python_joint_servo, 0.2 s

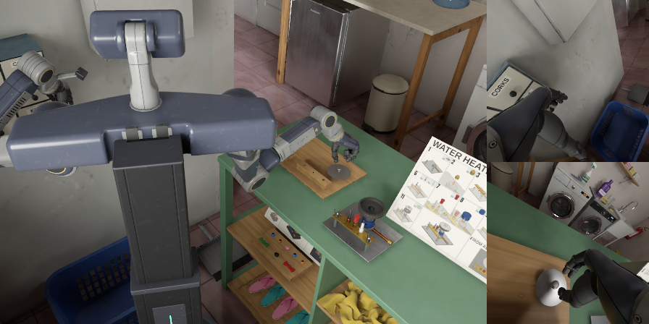R joints 30 34 35 81 -29 -73 15, 359 -642 81, 0 1 -100, 15 -99 -1, 26, tips 15 26 124, 23 67 125, 6 67 125, -10 40 66, -21 39 59. L joints 72 83 -55 125 76 -98 45, 402 259 339, 0 0 -100, -100 0 0, 96, tips 15 12 123, 21 -106 124, 4 -106 125, -13 -107 122, -28 -102 104. Torso joints 656. Base. Camera -824 -51 1102, 76 -15 -64, -17 -98 2
right.servo_j([0.516, 0.587, 0.610, 1.408, -0.504, -1.271, 0.262])
right.gripper.move(0.026)
right.move_thumb(0.015, 0.026, 0.124)
right.move_index(0.023, 0.067, 0.125)
right.move_middle(0.006, 0.067, 0.125)
right.move_ring(-0.010, 0.040, 0.066)
right.move_little(-0.021, 0.039, 0.059)
left.servo_j([1.252, 1.453, -0.956, 2.179, 1.323, -1.714, 0.781])
left.gripper.move(0.096)
left.move_thumb(0.015, 0.012, 0.123)
left.move_index(0.021, -0.106, 0.124)
left.move_middle(0.004, -0.106, 0.125)
left.move_ring(-0.013, -0.107, 0.122)
left.move_little(-0.028, -0.102, 0.104)
torso.move(0.656)
base.move(0.000, 0.000, 0.000)

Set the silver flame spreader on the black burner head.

right.servo_j([0.514, 0.582, 0.610, 1.397, -0.504, -1.254, 0.273])
right.gripper.move(0.029)
right.move_thumb(0.015, 0.025, 0.125)
right.move_index(0.024, 0.069, 0.125)
right.move_middle(0.006, 0.068, 0.126)
right.move_ring(-0.011, 0.040, 0.066)
left.move_little(-0.028, -0.104, 0.102)
